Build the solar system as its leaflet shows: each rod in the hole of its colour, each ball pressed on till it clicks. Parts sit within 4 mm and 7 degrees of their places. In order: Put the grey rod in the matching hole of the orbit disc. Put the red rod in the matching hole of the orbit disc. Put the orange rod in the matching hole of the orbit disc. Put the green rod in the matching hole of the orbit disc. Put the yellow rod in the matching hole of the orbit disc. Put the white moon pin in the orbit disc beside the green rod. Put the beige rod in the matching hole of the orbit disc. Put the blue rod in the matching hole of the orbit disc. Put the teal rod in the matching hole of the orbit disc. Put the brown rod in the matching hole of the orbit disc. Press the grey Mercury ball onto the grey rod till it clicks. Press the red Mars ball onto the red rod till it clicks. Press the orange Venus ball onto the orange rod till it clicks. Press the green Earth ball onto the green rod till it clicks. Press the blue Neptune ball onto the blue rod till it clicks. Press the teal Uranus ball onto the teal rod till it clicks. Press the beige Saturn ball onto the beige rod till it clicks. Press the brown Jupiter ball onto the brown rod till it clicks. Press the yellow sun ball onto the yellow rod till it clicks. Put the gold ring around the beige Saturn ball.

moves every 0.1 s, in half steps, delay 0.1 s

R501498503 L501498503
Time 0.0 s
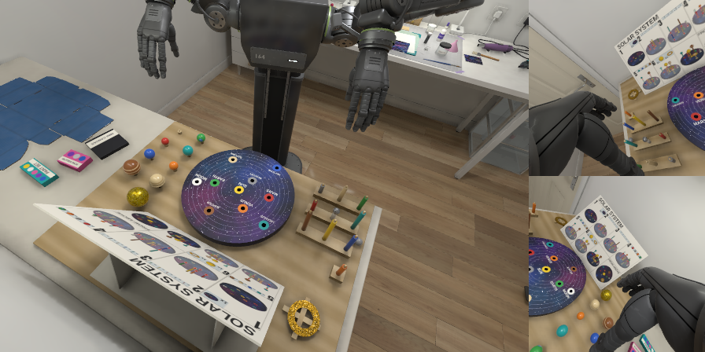C552 R446579395500600500485500401081t513490603i518589604m503590605r489590602l476588586e409533483 L549579357500600500514500599081t513510603i518411604m503410605r489410602l476412586e615540424

B503504495
B510512482
B521523464
B530533449
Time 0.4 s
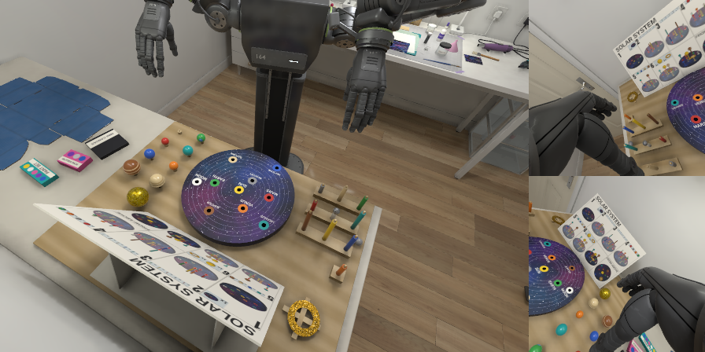C552 R445579396500600500482500402081t513490603i518589604m503590605r489590602l476588586e410533483 L546578354500600500518500598081t513510603i518411604m503410605r489410602l476412586e615540420

B536540439
L505504494 B539543435
B538542437
B533536445
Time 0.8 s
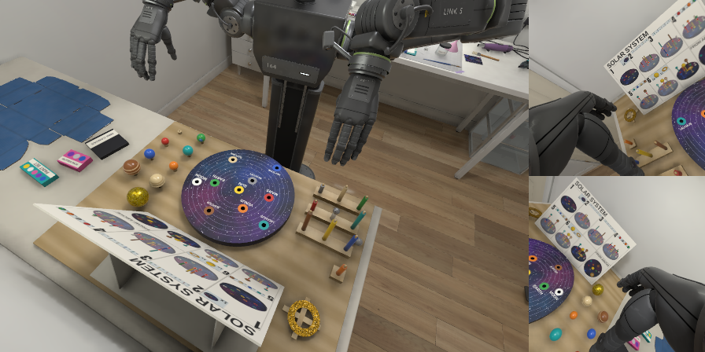C552 R443579391500600501465500406081t513490603i518589604m503590605r489590602l476588586e423532485 L535579332500600501535500594081t513510603i518411604m503410605r489410602l476412586e614540388

B525527458
B515517474
hold
hold
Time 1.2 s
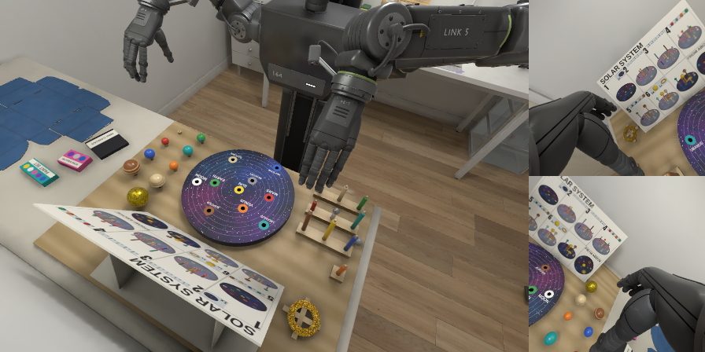C552 R440579389500600501455501411081t513490603i518589604m503590605r489590602l476588586e432533486 L525579321500600501545499589081t513510603i518411604m503410605r489410602l476412586e609540365

hold
hold
hold
hold
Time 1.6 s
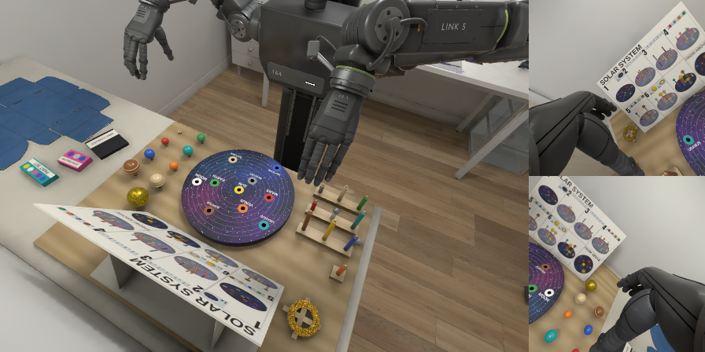C552 R440579391500600500455500411081t513490603i518589604m503590605r489590602l476588586e432533485 L525578323500600500545500589081t513510603i518411604m503410605r489410602l476412586e609540364

hold
hold
hold
hold
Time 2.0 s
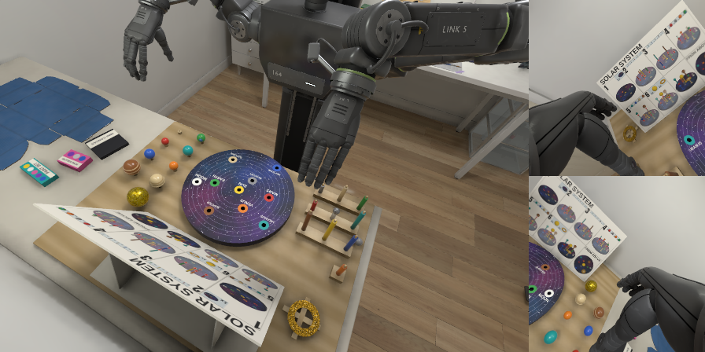C552 R440579391500600500455500411081t513490603i518589604m503590605r489590602l476588586e432533485 L525578322500600500545500589081t513510603i518411604m503410605r489410602l476412586e609540364

Li501500500r500513501l500504502
Li502500500m501500500r500537494l502524506
Lm502500500r502553471l505549493
Lr502540456l506550469
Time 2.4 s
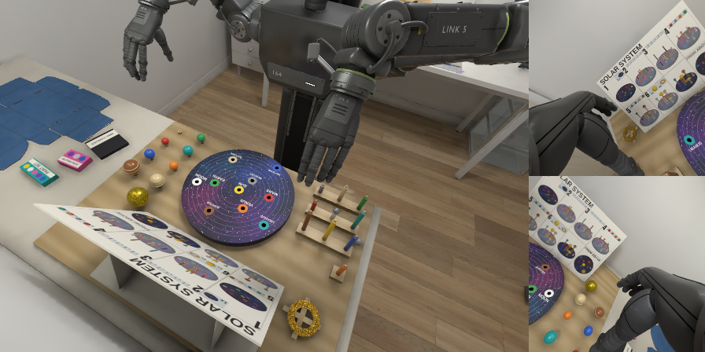C552 R440579390500600500455500411081t513490603i518589604m503590605r489590602l476588586e432533485 L525579322500600500545500589081t513510603i519411604m504410605r489437600l477428591e609540364

Lr502519464l504528462
Lr501503483l501507474
Lr500500497l500499489
Lr500499496l500499495
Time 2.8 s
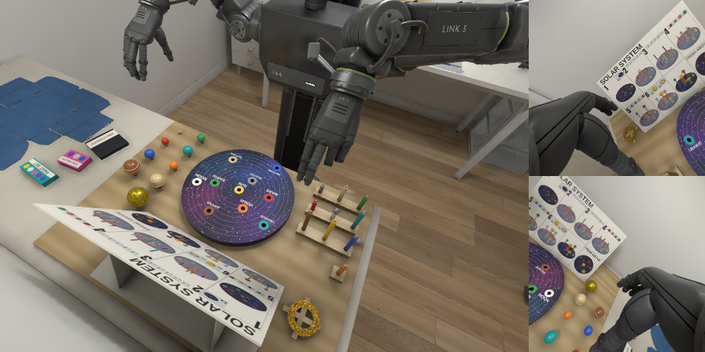C552 R440579390500600500455500411081t513490603i518589604m503590605r489590602l476588586e432533485 L525579322500600500545500589081t513511603i520411604m505410605r492467559l482468554e609540364

hold
Ri501500500r500487501l500496502
Ri502500500m501500500r500463494l502476506
Rm502500500r502448471l505451493
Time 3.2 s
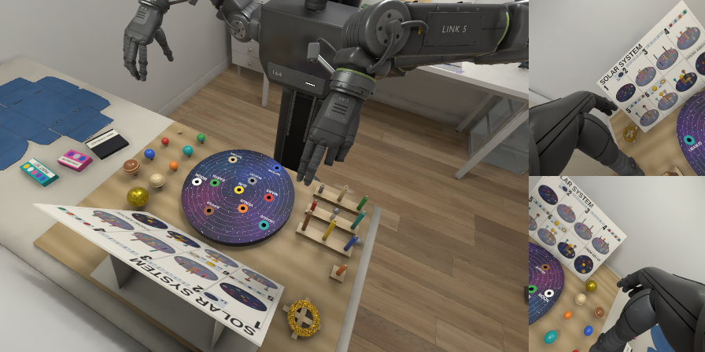C552 R440579390500600500455500411081t513490603i518589604m503590605r489582603l476585587e432533485 L525579322500600500545500589081t513511603i520411604m505410605r492466556l482467550e609540364

Rr502459456l506451469
Rr502483464l504472462
Rr501497483l501493474
hold
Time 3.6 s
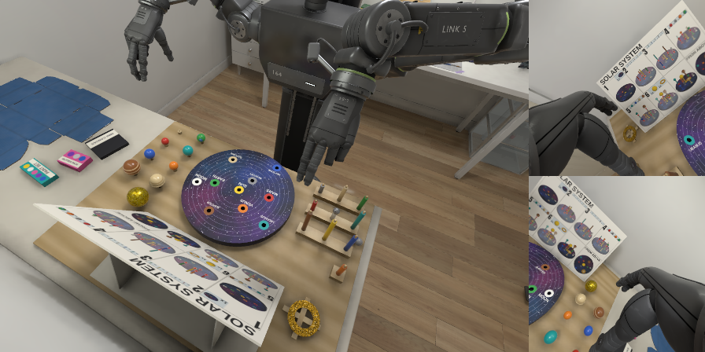C552 R440579390500600500455500411081t513490603i520589604m505590605r491534560l482532558e432533485 L525579322500600500545500589081t513511603i520411604m505410605r492466556l482467550e609540364

Rr500500496l501500495
R498498504l500501496
R485496510r500500498l500500498e500504509
R467494524r500500499l500500499e499510524
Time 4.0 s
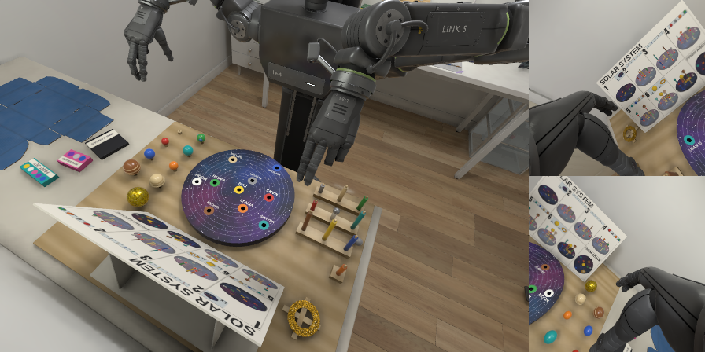C552 R440579391500600500455500411081t513489603i520589604m505590605r492534556l482533550e432533485 L525579322500600500545500589081t513511603i520411604m505410605r492466556l482467550e609540364

R446492539501498498500e497518544
R427492557501496498500e494532558
R416496569502492496500e493542569
R412506578499488493500e493556573
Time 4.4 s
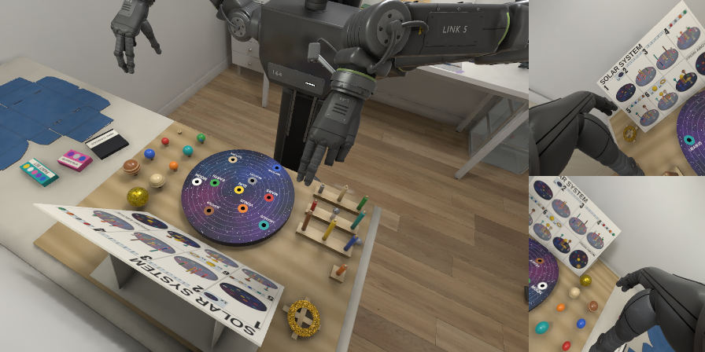C552 R430578397501600500456501410081t513489603i520589604m505590605r492534555l482533550e431536492 L525579322500600500545500589081t513511603i520411604m505410605r492466556l482467550e609540364

R414518582498480490500e491568572
R423532577495470488500e487584568
R436546566491462486500e481594553
R453560547484452487500e477602535
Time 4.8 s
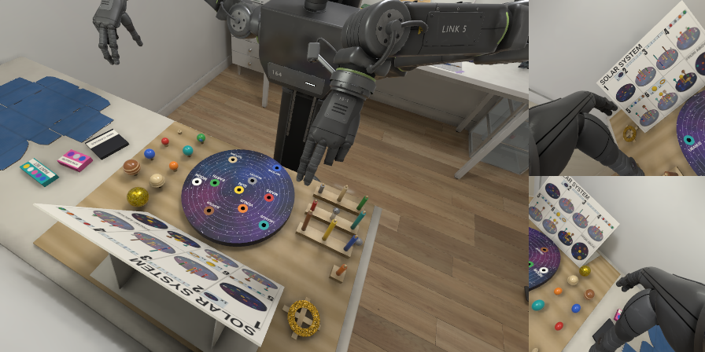C552 R415581411508600498469501405081t513489603i520589604m505590605r492534555l482533550e430548506 L525578322500600500545500589081t513511603i520411604m505410605r492466556l482467550e609540364

R472568524481444490500e473604517
R489568499477438492500e469598495
R505564478474434498500e464594474
R518556462472434501500e465580464
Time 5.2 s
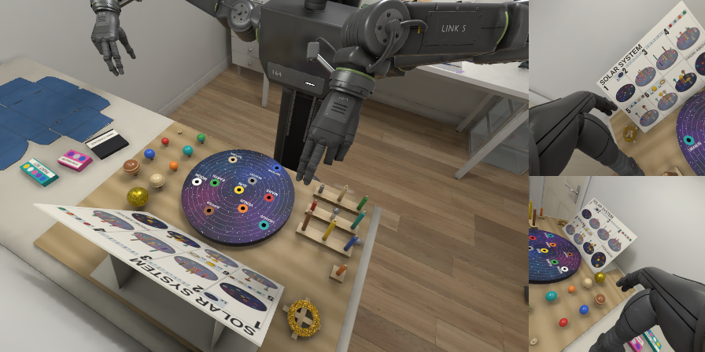C552 R410593414517598490502489401081t513489603i520589604m505590605r492534555l482533550e425566510 L525578322500600500545500589081t513511603i520411604m505410605r492466556l482467550e609540364

R527546453471436508500e467564456
R530536450473442508500e472546449
R531526453475450509500
R529516458479460509500
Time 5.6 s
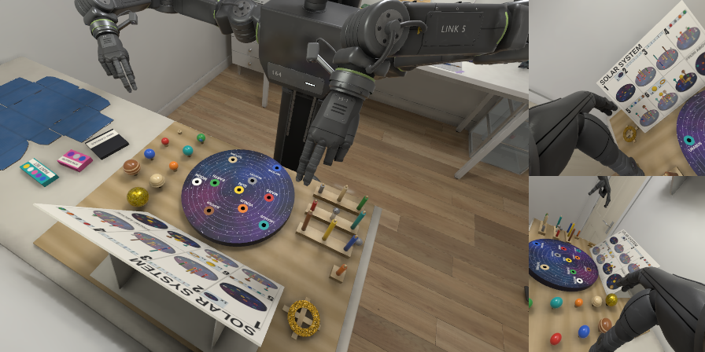C552 R414601406520596480539474412081t513489603i520589604m505590605r492534555l482533550e420578503 L525579322500600500545500589081t513511603i520411604m505410605r492466556l482467550e609540364

R522510466482470509500
R516504479487480507500e488510476
R510502489e493504487
Re497500494
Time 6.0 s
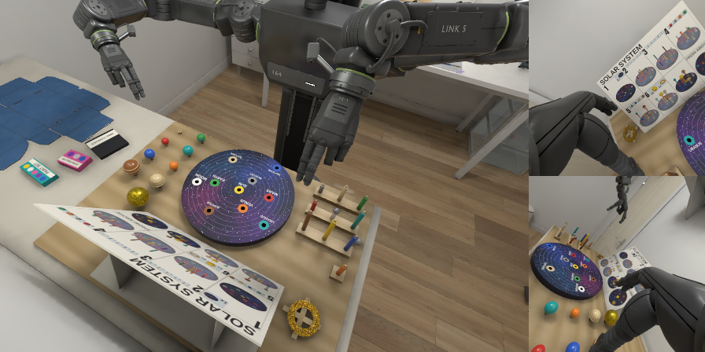C552 R418603400519595474555468423081t513489603i520589604m505590605r492534555l482533550e417582497 L525578322500600500545500589081t513511603i520411604m505410605r492466556l482467550e609540364

hold
R502498501500500500500
hold
Rt500501500i500497501m500499500 Lt500499500i500503501m500501500
R503502504t500506501i500491501m500493500 L506498505500504500500t500494501i500509501m500507500
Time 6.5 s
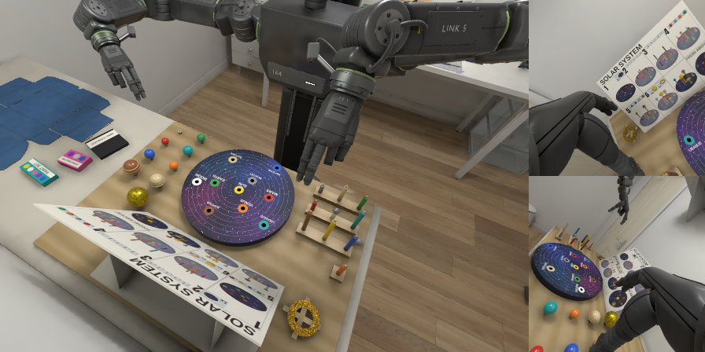C552 R418603399519595474556467423081t513489603i520589604m505590605r492534555l482533550e417582496 L525579322500600500545500589081t513511603i520411604m505410605r492466556l482467550e609540364

R503508504t500511501i500486501m500488500 L513498514500512500500t500489501i500514501m500512500
R503532504t500515501i500488500m500488500 L522516527500522500500t500485501i500512500m500512500
R504562502t500513500i500489500m500488500 L530542538499532502500t500487500i500511500m500512500
R505576503t500512500i500489500m500488500 L534566543499538502500t500488500i500511500m500512500
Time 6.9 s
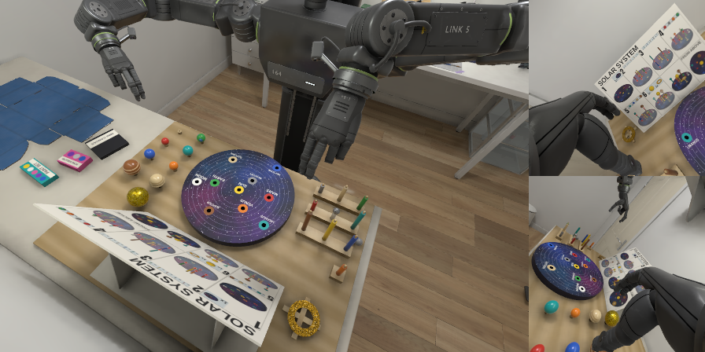C552 R418605400519595474555467423065t513500605i520575606m505579605r492534555l482533550e417582497 L527579324500600500550500586064t513500605i520424605m505421605r492466556l482467550e612541364

R504568502t500513500i500489500m500488500 L537576546499542502500t500487500i500511500m500512500
R504544502t500506500i500496500m500489500 L537578546502542501500t500487500i500512500m500512500
Rt500504500i500495500m500495500 L538580549502542501500t500490500i500505500m500511500e555556511
Rt500503500m500496500 L536580548502542501500t500497500i500505500m500505500
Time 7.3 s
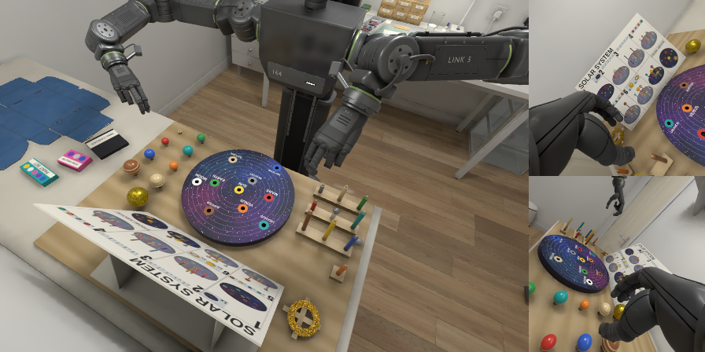C552 R418617400519594474555467423037t513514605i520564606m505564605r492534555l482533550e417583498 L532591332500600499570501572035t513484605i520438606m505436605r492466556l482467550e623551365

Rt500503500 L538580549500542500500t500497500m500503500
Rt500505499i500497499m500496499 L536578548500542500500t500496499i500505499m500502499r500500499
Rt500501500i501500500m501500500 L536578548502542501500t499500500i500501500m500501500r500501500
Rm500501500 L536578548502542501500t500499500
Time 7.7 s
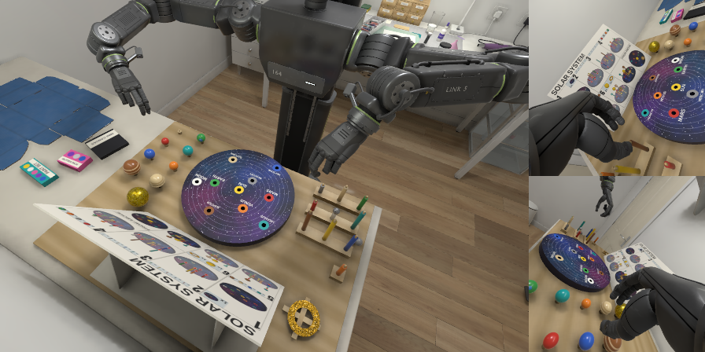C552 R418618400519595474555467423030t513518604i520560605m505560605r492534555l482533550e417583498 L538606340499600499586501552023t513479604i520443605m505442605r492466556l482467550e633561368

R502500501t500499500i500501500 L536578548502542501500t500501500
L536580548500542500500
L536580548500542500500
L537578546499542502500
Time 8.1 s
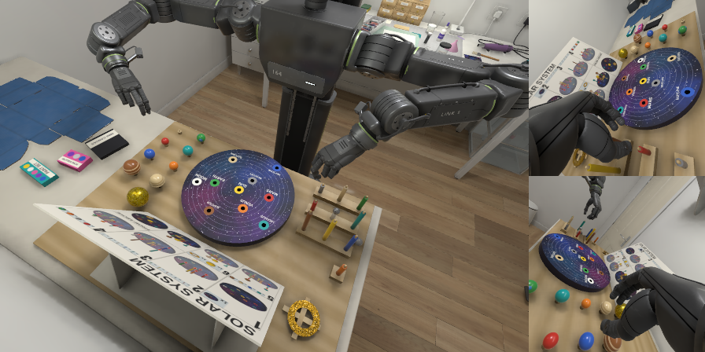C552 R418618400519595474555467423030t513518604i520560605m505561605r492534555l482533550e417583498 L544620348499600500596501528023t513479604i520443606m505443605r492467556l482467550e640571372

L537578546499542502500
L530572538500534500500
L520568526500524500500
L512548515
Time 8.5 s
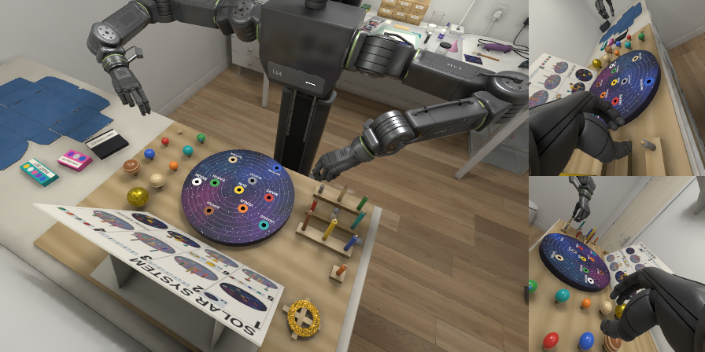C552 R418618400519595474555468423031t513518604i520560605m505561605r492534555l482533550e417583498 L550634356498600500600502504023t513479604i520443606m505443605r492467556l482467550e645579377

L505526507500506500500
hold
hold
hold
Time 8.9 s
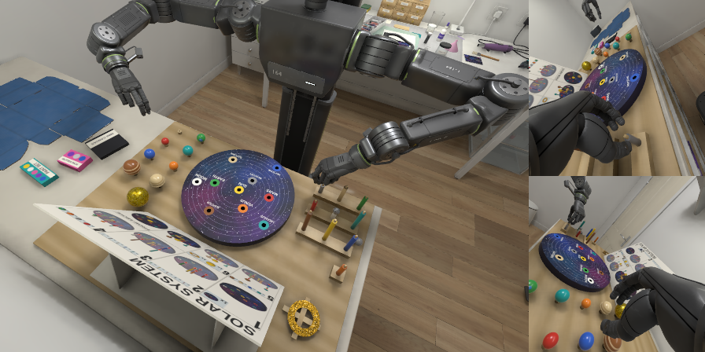C552 R418618400519595474555468423031t513518604i520560605m505561605r492534555l482533550e417583498 L551640358498600500600502498023t513479604i520443606m505443605r492467556l482467550e645580377

hold
hold
R503498504 L502498501
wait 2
R502498501
hold
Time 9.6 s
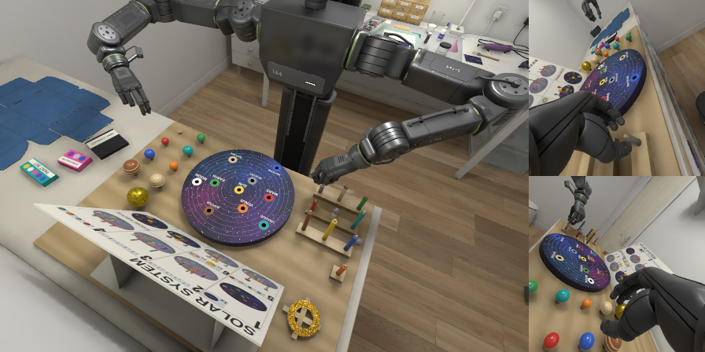C552 R418618400519595474555468423031t513518604i520560605m505561605r492534555l482533550e418583498 L552640358498600500600502498023t513479604i520443606m505443605r492467556l482467550e645580377

hold
L501516503
Re498500499 L501534503e493512492
L501544503e492514489
L501540503e492510494
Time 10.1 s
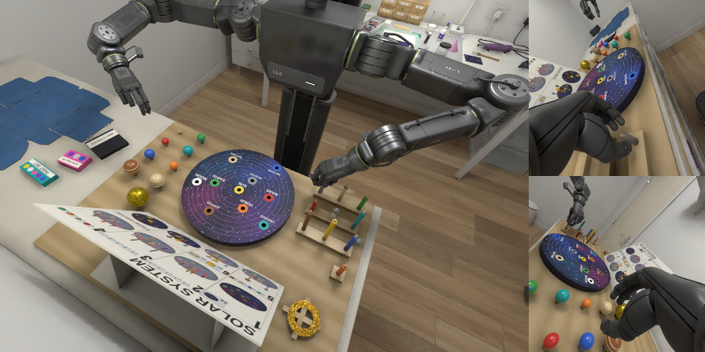C552 R418618400519595474555467423031t513518604i520560605m505561605r492534555l482533550e417583498 L551643358498600500600502498023t513479604i520443606m505443605r492467556l482467550e644580376

L502524501500500500500e494504495
Le496502498
L502502501
hold
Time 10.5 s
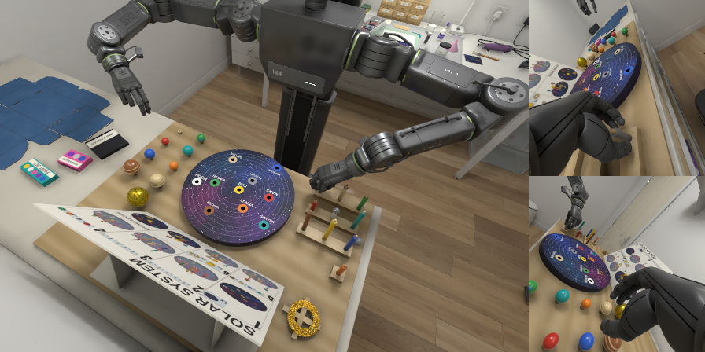C552 R418618400519595474555468423031t513518604i520560605m505561605r492534555l482533550e417582498 L551648358498600500600502498023t513479604i520443606m505443605r492467556l482467550e643582375

hold
Lt501494500i498506500m498506500
Lt501491500m498508500
Li499507500m499508500
Li500505500
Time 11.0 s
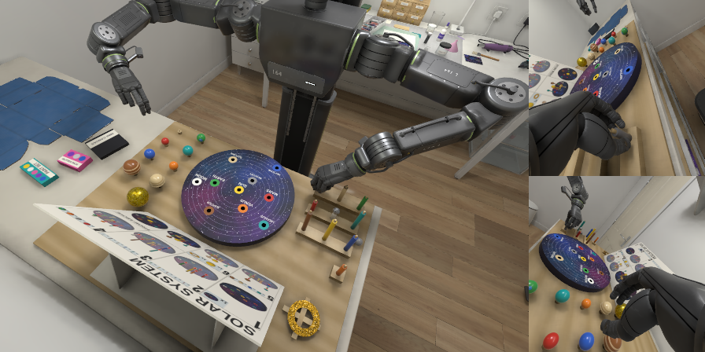C552 R418618400519595474555468423031t513518604i520560605m505561605r492534555l482533550e417583498 L551648358498600500600502498012t513473604i518448606m503449606r492467556l482467550e643582375

hold
Lt500498500m500503499
Lt499496500m500504499
Lt499495500m499505498
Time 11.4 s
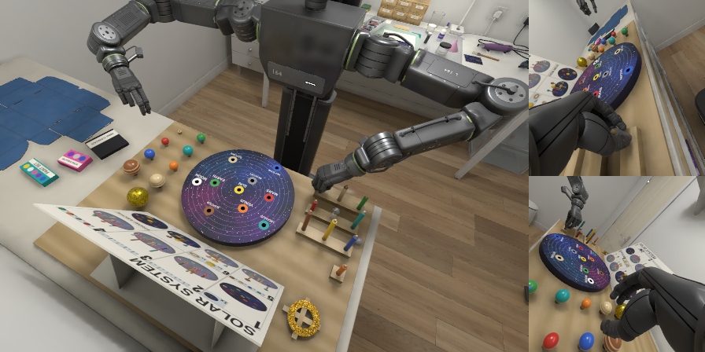C552 R418618400519595474555468423031t513518604i520560605m505561605r492534555l482533550e417583498 L551648358498600500600502498007t514471605i518452606m504451606r492467556l482467550e643582375

Lt499493499i499501499
Lm500505498
Lt499493498
hold
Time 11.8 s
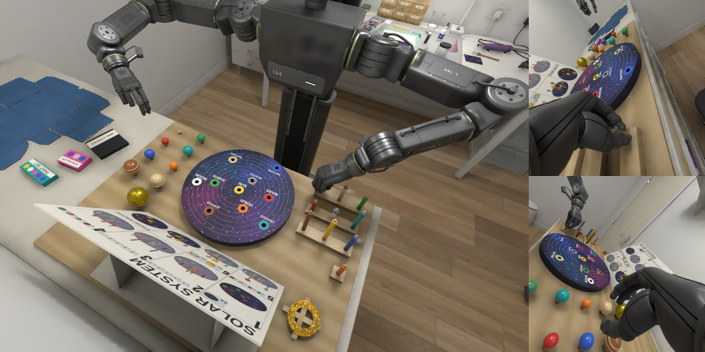C552 R418618400519595474555468423031t513518604i520560605m505561605r492534555l482533550e417583498 L551648358498600500600502498005t513469605i517452605m502452606r492467556l482467550e643582375

hold
L501482503
L501464503
L499444502
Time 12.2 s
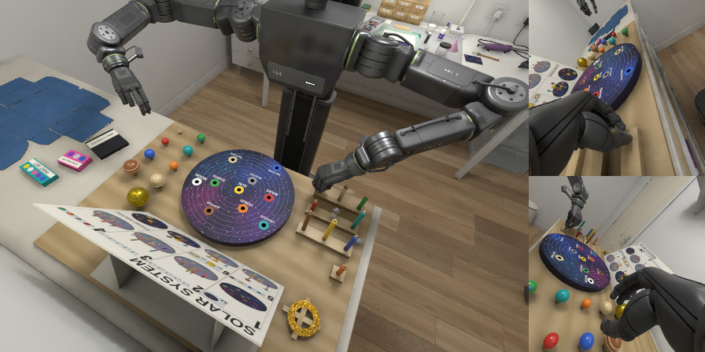C552 R418618400519595474555468423031t513518604i520560605m505561605r492534555l482533550e417583498 L551646358498600500600502498005t513469605i517451605m502452606r492467556l482467550e643582375

L489436503500498500500
L453444507500494500500
L412462513500490500500
L379482516500488500500
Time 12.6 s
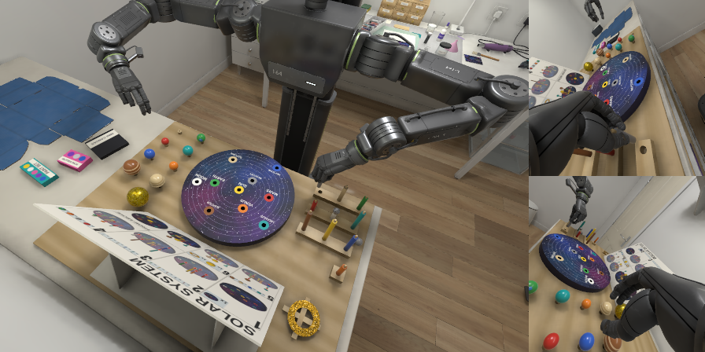C552 R419618400519595474555468423031t513518604i520560605m505561605r492534555l482533550e417583498 L547636358498600500600502500005t513469605i517451605m502452606r492467556l482467550e643580375

L366494518500486500500
L363498521501486503500e360470409
L364498523500486504500
L366500523500486504500
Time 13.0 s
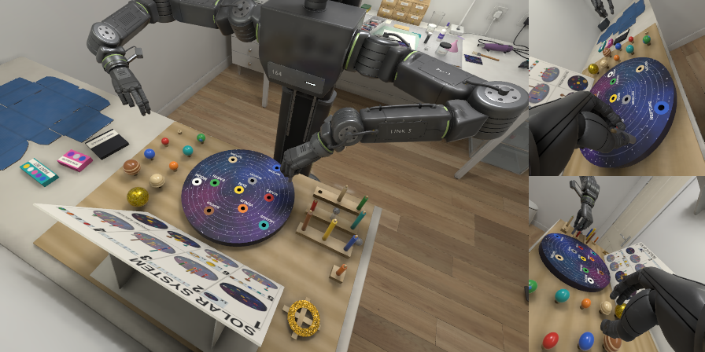C552 R418618400519595474555468423031t513518604i520560605m505561605r492534555l482533550e417583498 L524635361499600500600501508005t513469605i517451605m502452606r492467556l482467550e623575358

L372502521499486502500
L394512517499488502500
L426520513499490502500
L462520507
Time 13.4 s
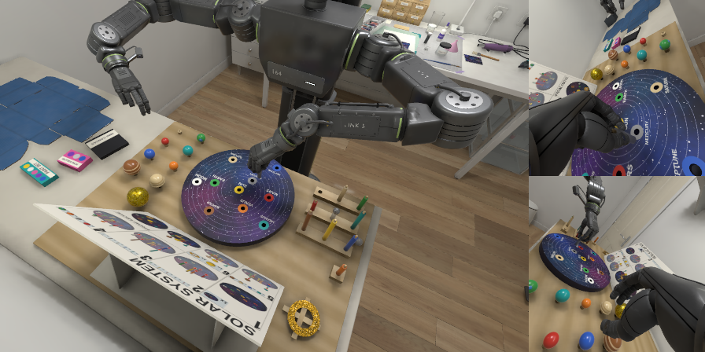C552 R418618400519595474555468423031t513518604i520560605m505561605r492534555l482533550e418582498 L503636364499600500599501516005t513469605i517451605m502452606r492467556l482467550e599573348

L487510504
hold
hold
L502500501499500502500
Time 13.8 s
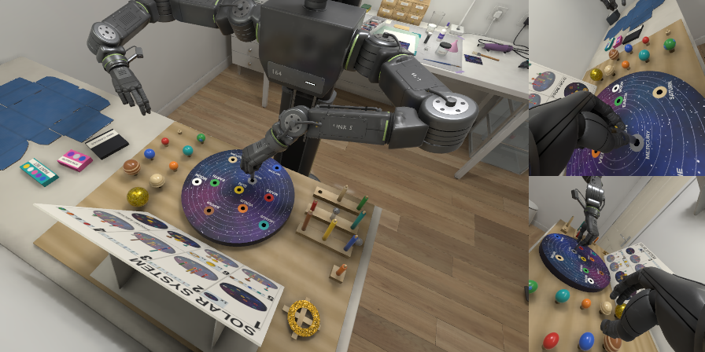C552 R418618400519595474556468423031t513518604i520560605m505561605r492534555l482533550e418582498 L499638365499600500598501518005t513469605i517451605m502452606r492467556l482467550e593576347

hold
hold
L505508498e500498500
L505516498
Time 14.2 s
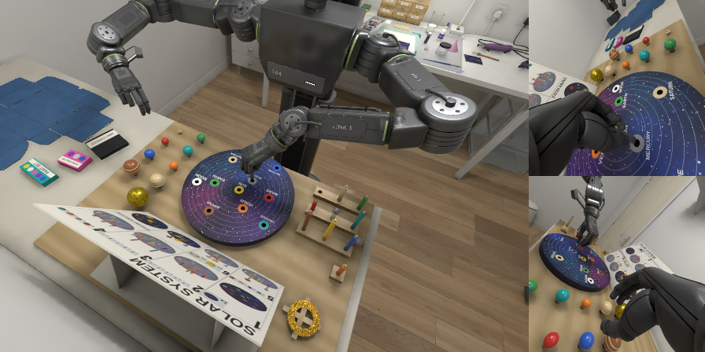C552 R418618400519595474555467423031t513518604i520560605m505561605r492534555l482533550e418582498 L499638365498600500598502518005t513469605i517451605m502452606r492467556l482467550e593576347

L505520498
L503518499
L503518499
L502520501
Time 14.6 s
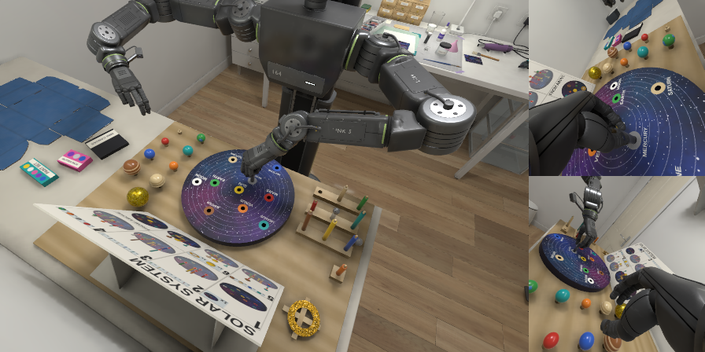C552 R418618400519595474555467423031t513518604i520560605m505561605r492534555l482533550e418582498 L500642364498600500598502518005t513469605i517451605m502452606r492467556l482467550e593577347

L502522501
L502520501
L502514501
hold
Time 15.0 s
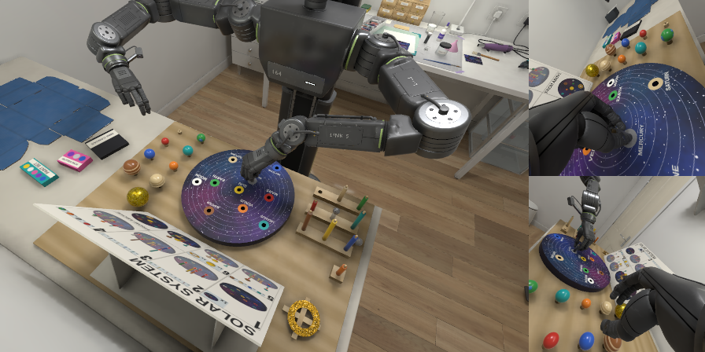C552 R418618400519595474555467423031t513518604i520560605m505561605r492534555l482533550e418582498 L499645364498600500598502518005t513469605i517451605m502452606r492467556l482467550e592580347

hold
hold
Lt499500500i500501500m501500500
Lt500501500i500501500m500501500
Li500499500m500499500
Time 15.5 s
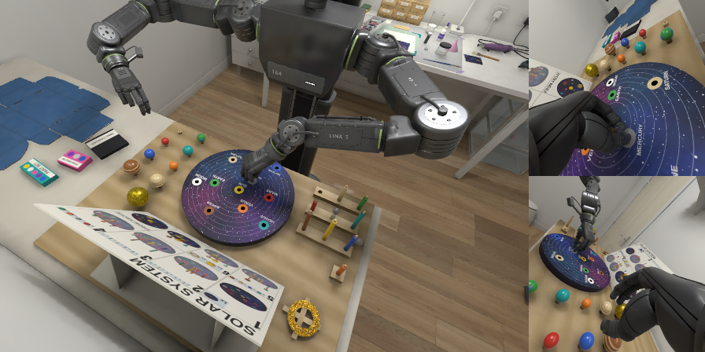C552 R418618400519595474555467423031t513518604i520560605m505561605r492534555l482533550e418582498 L499646364498600500598502518005t513469605i517451605m503452606r492467556l482467550e592580347

L504496502t500501500i500498500m499498500
L504474502t500502500i500497500m499497500
L504448502t500503500i499497500m499497500
L504422500t500509500i500492500m501492500
